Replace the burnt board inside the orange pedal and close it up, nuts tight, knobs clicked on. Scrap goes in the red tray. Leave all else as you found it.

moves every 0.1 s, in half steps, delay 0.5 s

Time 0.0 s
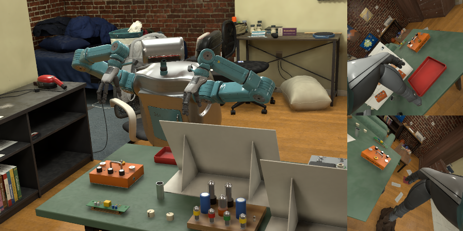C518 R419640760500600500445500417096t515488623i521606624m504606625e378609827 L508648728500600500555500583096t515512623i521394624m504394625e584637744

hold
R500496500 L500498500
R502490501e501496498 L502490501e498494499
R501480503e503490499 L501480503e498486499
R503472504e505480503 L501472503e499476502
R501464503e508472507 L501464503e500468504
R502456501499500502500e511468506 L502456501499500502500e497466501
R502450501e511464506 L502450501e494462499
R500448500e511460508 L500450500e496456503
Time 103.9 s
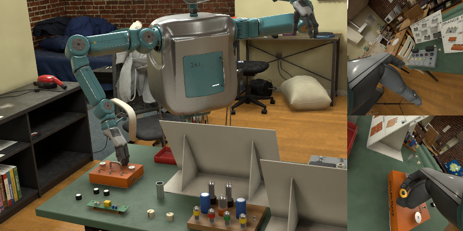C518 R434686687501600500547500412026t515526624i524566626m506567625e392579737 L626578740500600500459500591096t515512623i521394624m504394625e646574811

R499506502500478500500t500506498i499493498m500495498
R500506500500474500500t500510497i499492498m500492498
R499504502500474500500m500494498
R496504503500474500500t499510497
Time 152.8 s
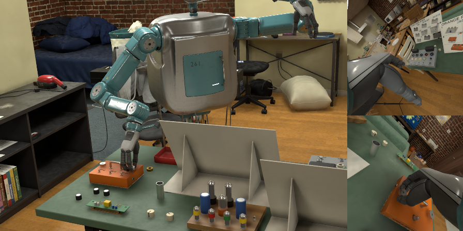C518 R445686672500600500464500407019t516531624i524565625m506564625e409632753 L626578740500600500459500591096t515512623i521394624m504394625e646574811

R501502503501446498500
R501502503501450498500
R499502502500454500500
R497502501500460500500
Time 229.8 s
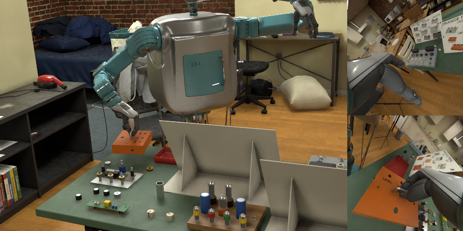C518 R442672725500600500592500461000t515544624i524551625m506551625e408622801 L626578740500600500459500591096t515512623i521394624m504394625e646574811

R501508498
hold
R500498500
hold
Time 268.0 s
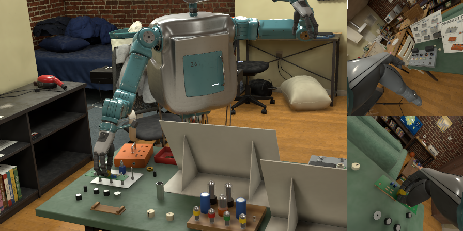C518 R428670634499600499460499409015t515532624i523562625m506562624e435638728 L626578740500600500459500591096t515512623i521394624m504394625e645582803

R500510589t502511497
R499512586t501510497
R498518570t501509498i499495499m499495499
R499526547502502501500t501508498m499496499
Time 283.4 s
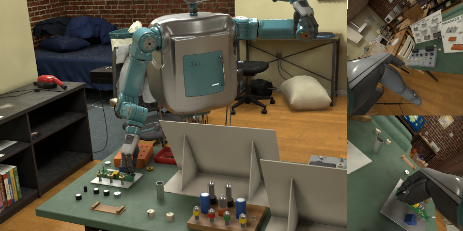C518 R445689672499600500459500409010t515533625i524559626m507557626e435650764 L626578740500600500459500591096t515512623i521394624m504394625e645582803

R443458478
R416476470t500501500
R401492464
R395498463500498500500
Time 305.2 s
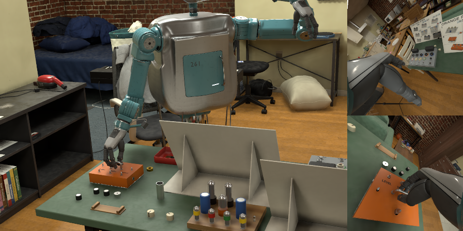C518 R429684676499600501433500426015t516531624i524561626m507561625e442653766 L626578740500600500459500591096t515512623i521394624m504394625e645582803

R548490524500412500500e421470548
R554498527501404498500e411458543
R555502528501400498500e411452529
R555500528501400498500e415446510
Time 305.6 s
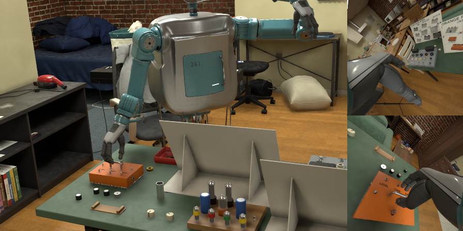C518 R430678677499600500434500425033t515523624i524571625m507571625e441652764 L626578740500600500459500591096t515512623i521394624m504394625e645582803

R555500528501400498500e419442490
R553502529501400498500e429442471
R554506527502400496500e442448455
R552516526504406497500e458458443
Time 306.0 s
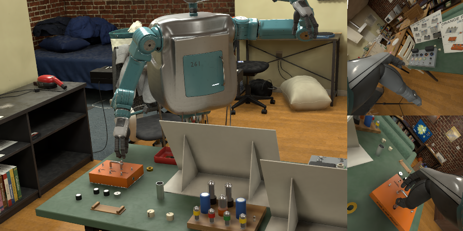C518 R439675681499600500487500401033t515523624i523571625m506571625e427647773 L626578740500600500459500591096t515512623i521394624m504394625e645582803

R538536518501430498500e484480455
R521556511501458498500
R509556505501480498500
R504546502
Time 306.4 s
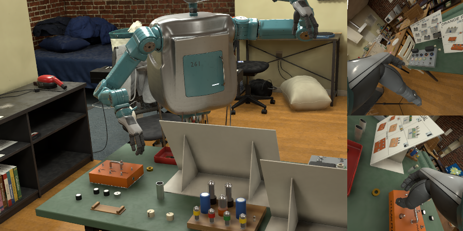C518 R451675687498600500557501418033t515523624i523571625m506571625e410635772 L626578740500600500459500591096t515512623i521394624m504394625e645582803

R502528501
hold
hold
hold
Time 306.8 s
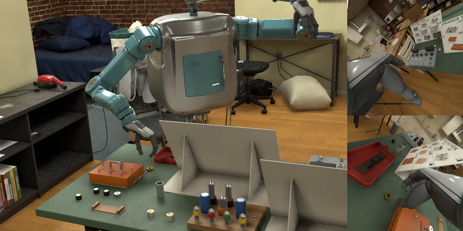C518 R459682691499600500590501457033t515523624i523571625m506571625e405630763 L626578740500600500459500591096t515512623i521394624m504394625e645582803

hold
hold
hold
R501514510
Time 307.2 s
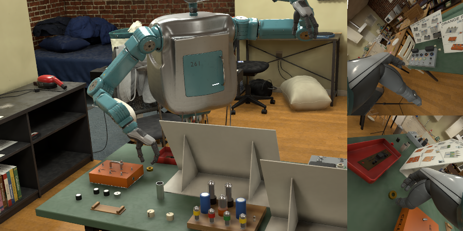C518 R459688692500600500592501460033t515523624i523571625m506571625e407632762 L626578740500600500459500591096t515512623i521394624m504394625e645582803

R504528518
R505534516
R504530509
R503526504
R500524500
R500514500
hold
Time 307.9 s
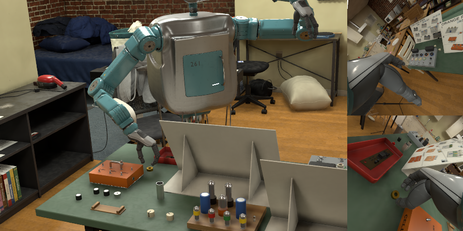C518 R460692694500600500592501460033t515523624i523571625m506571625e408633765 L626578740500600500459500591096t515512623i521394624m504394625e645582803

hold
R500502500t500506500i500496500m500495500
Ri500491500m500491500
Ri500494500m500496500
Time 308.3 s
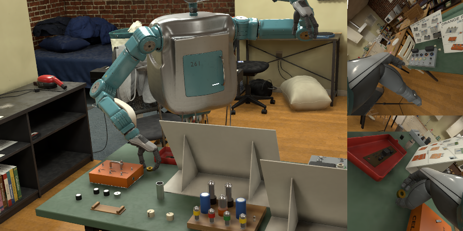C518 R460698695500600500592501460033t515523624i523571625m506571625e410635765 L626578740500600500459500591096t515512623i521394624m504394625e645582803

Rt500506500i500496500m500495500
Rt500506500i500497500
hold
Rt500507498i500499499m500499499
Rt501513496i499497499m500496498
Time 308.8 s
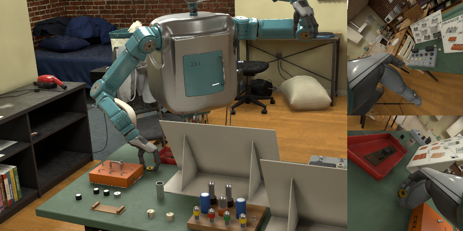C518 R460698695499600500592501460025t515525625i524565625m507565625e410635765 L626578740500600500459500591096t515512623i521394624m504394625e645582803

Rt501517494i499494498m499494497
Rt501515495m499493497
R502498501t501515496i499492498m499491497
R500492500
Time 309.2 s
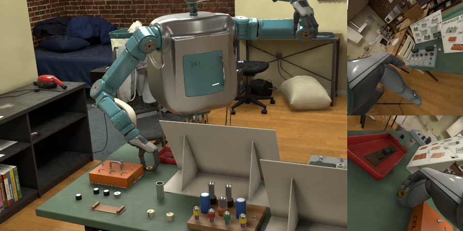C518 R460698695499600500592501460021t515527625i524562625m507563626e410634765 L626578740500600500459500591096t515512623i521394624m504394625e645582803

R500482500t500510498i499495499m500494498
R500472500
R500470500
R500472500
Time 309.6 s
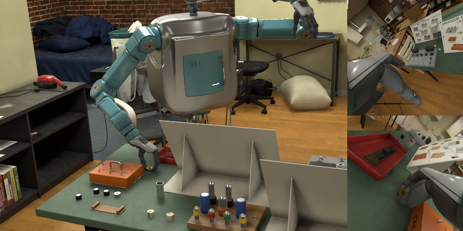C518 R460698695499600500592501460018t516530624i523562625m506564625e410635765 L626578740500600500459500591096t515512623i521394624m504394625e645582803

R500478500
hold
hold
hold
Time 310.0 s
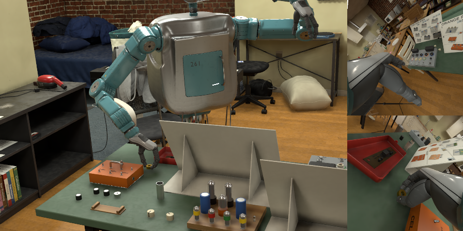C518 R460693695499600500592501460019t515529625i523562625m506563625e408633765 L626578740500600500459500591096t515512623i521394624m504394625e645582803

hold
hold
R500476500
R498452499500498500500
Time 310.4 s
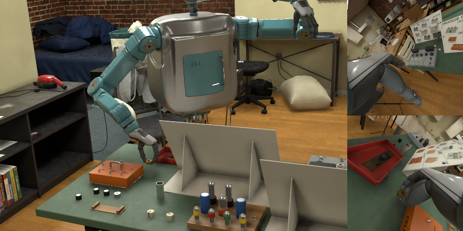C518 R460690695499600500592501460019t515529625i523562625m506563625e407632765 L626578740500600500459500591096t515512623i521394624m504394625e645582803

R493434496500484500500e480478482
R485432494500468500500e474468463
R472454489500442500500t500512497e476460439
R458480484502418501500t500513496i500494498m500494497e486458417
R453494481502406501500t500515496m500493497e500464409
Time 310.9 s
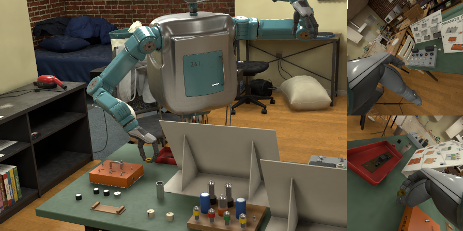C518 R460685695500600500592501460019t515529625i523562625m506563625e405630765 L626578740500600500459500591096t515512623i521394624m504394625e645582803

R451498480501406498500i499493498m500492497
R451500480501406498500
R452500483502406501500
R455500482501406503500e530480428
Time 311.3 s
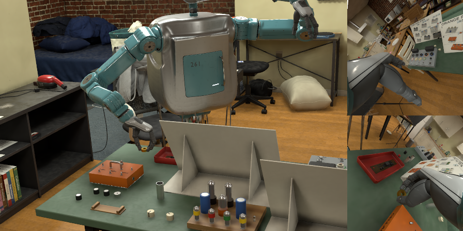C518 R456675693499600500600501491019t515529625i523562625m506563625e401625758 L626578740500600500459500591096t515512623i521394624m504394625e645582803

R457502483499410502500e524468435
R462508486499430502500e516468450
R474514493502452501500e513478468
R489510496500474500500t501513496i499495498m500493497
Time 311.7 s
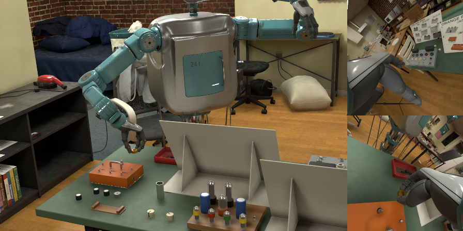C518 R445675689500600500582500558018t515529624i524561625m506563625e403618739 L626578740500600500459500591096t515512623i521394624m504394625e645582803

R496504498t501510497i499496499m500494498
R500502500499500502500
hold
hold
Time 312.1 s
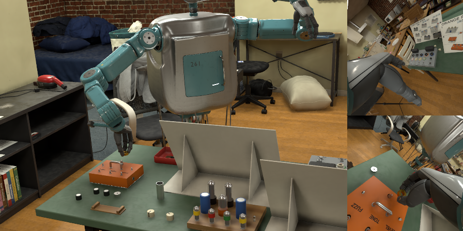C518 R436676686500600501533499594018t515529624i523561625m506563625e409612724 L626578740500600500459500591096t515512623i521394624m504394625e645582803

hold
hold
hold
hold
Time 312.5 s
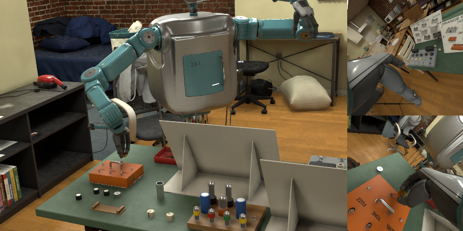C518 R436677686499600500530500595019t515529624i523562625m507563625e409612724 L626578740500600500459500591096t515512623i521394624m504394625e645582803

R489510503
R481520506
R484522505
R495518502
R500518500
R500518500
R500518500
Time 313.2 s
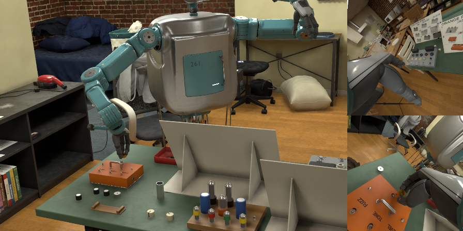C518 R434679686499600500530500595019t515529624i523562625m507563625e409612724 L626578740500600500459500591096t515512623i521394624m504394625e645582803

R500516500
R500510500
hold
Rt502512497
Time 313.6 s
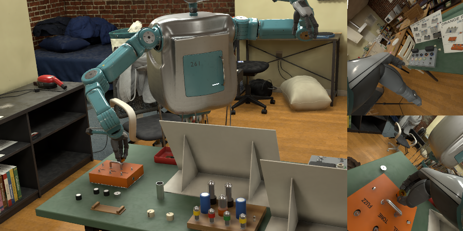C518 R433683687499600500530500595019t515529624i523562625m507563625e410614724 L626578740500600500459500591096t515512623i521394624m504394625e645582803

Rt502511497
hold
hold
R500500500500542500500t502510498
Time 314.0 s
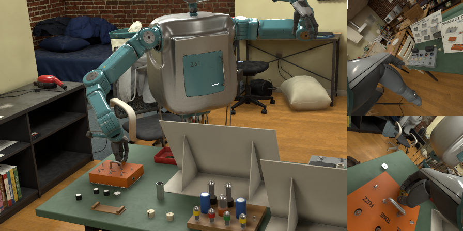C518 R433685687499600500530500595019t515529624i523562625m507563625e411615724 L626578740500600500459500591096t515512623i521394624m504394625e645582803

R500500500500582500500
R499500502498600499500
R499500502498602499500t502512497
R500500500500600500500t502513497i500495498m499493497e445450550
R500500500500594500500t502512497
R500500500498580499500e461428526
R500498500498566499500
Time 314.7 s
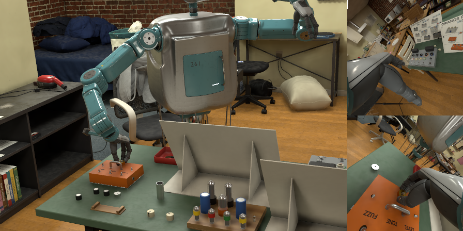C518 R433685687499600500571500571019t515528624i523561625m507563625e405612730 L626578740500600500459500591096t515512623i521394624m504394625e645582803

R500500500500558500500e481450515
R502500501500558500500e482482533
R501500503500570500500e479504559
R499500502499580502500t502510498i499496499m500494498e481502560
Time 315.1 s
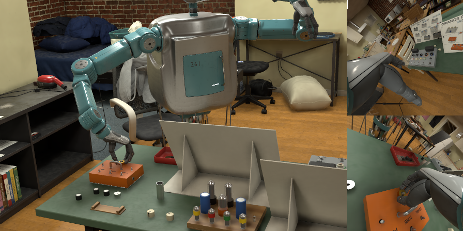C518 R434686687499600500599501511018t515529624i524561625m506563625e395600738 L626578740500600500459500591096t515512623i521394624m504394625e645582803

R497500501497570501500t502511497
R499500502498552499500m500493497e492480514
R499500502498540499500e495486509
R501500503500538500500i499494498e497508523
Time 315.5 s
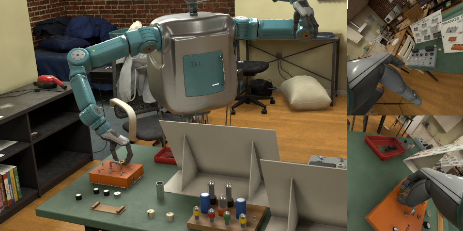C518 R434686687499600501593501464018t515529624i524561625m506563625e391595745 L626578740500600500459500591096t515512623i521394624m504394625e645582803

R501500503500538500500e499544552
R500500500498528499500
hold
hold
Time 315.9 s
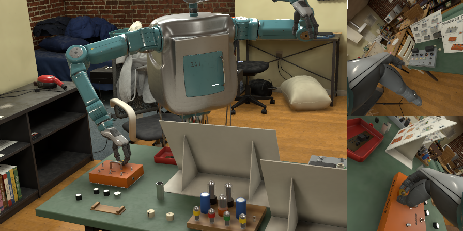C518 R434686687499600500573501431018t516530624i524562625m506564625e389592750 L626578740500600500459500591096t515512623i521394624m504394625e645582803

hold
R500498500502498501500t501509498i499496499m500494498
R499496502502496501500t500504499i500498499m500497499e501504503
R499492502500492500500t500499500i500501500m500501500e499500506
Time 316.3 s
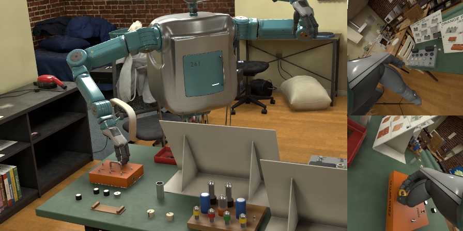C518 R434685687500600500555500417018t516530624i524562625m506564625e389599758 L626578740500600500459500591096t515512623i521394624m504394625e645582803

R499486502500488500500t500499500i500501500e496486498
R497486501500478500500t500498500i500501500m500501500e498486492
R496490498500464500500t500497500i500504500m500503500e502504492
R497494496500450500500t500495500i500506500m500505500e509532500
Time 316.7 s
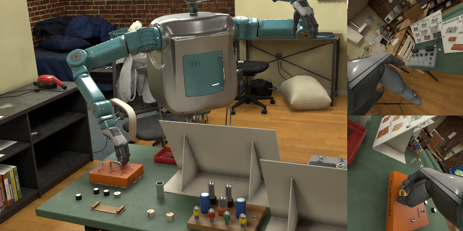C518 R434685687499600501557501418019t516529624i524562625m506564625e389599758 L626578740500600500459500591096t515512623i521394624m504394625e645582803

R501498498500438500500e514542492
R503500499500428500500
R501500498500416500500
R501500498500406500500
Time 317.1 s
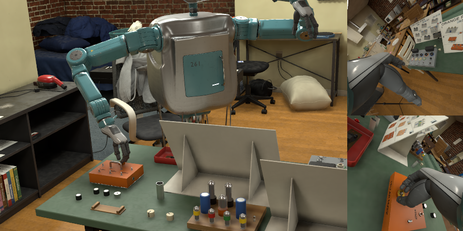C518 R433683687499600500569501428023t516527624i524564625m506566625e388597757 L626578740500600500459500591096t515512623i521394624m504394625e645582803

R501500498500406500500
R498498499500410500500
R498498499502408501500
R501500498502404501500
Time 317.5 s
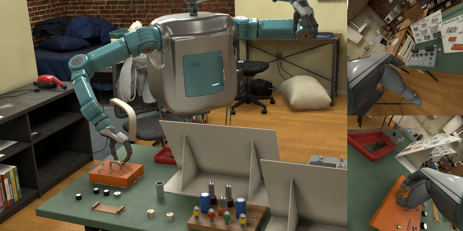C518 R433683687499600500593501464031t516524624i524569625m506570625e391603755 L626578740500600500459500591096t515512623i521394624m504394625e645582803

R503500499500402500500
R503500499499402502500
R501506498501420503500
R501514498501446503500
